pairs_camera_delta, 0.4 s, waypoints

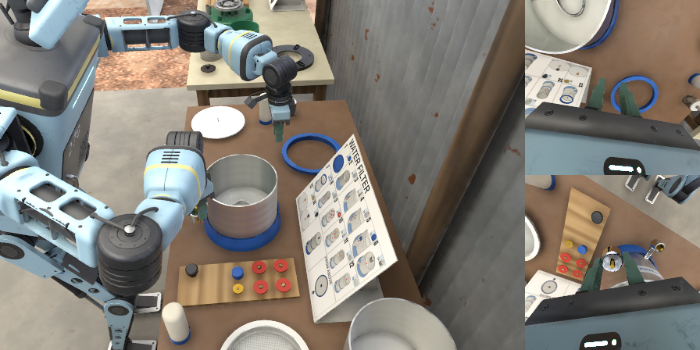R -166 89 1008, 1 72 70, -69 -50 53, 37. L 47 -122 1189, 1 71 70, -11 -70 71, 26. Base. Camera 962, -1 -72 -69

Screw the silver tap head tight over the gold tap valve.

R: position x=-30 y=-84 z=+30 rotation rx=-0.1 ry=-8.5 rz=-7.8 grip=-10 | L: position x=-1 y=+0 z=-1 rotation rx=+0.0 ry=+0.3 rz=+0.0 | base forward=+0 left=+0 turn_left=+0.0
